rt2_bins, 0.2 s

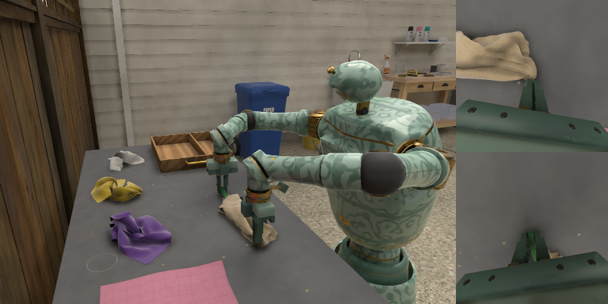R 543 -243 19, 0 0 -100, -100 9 0, 13. L 559 117 41, 0 0 -100, 1 100 0, 2. Base. Camera 886 816 563, -31 -89 -33, -94 33 0

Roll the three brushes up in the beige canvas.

0 127 124 128 128 128 128 238 128 128 128 128 128 128 248 128 128 128
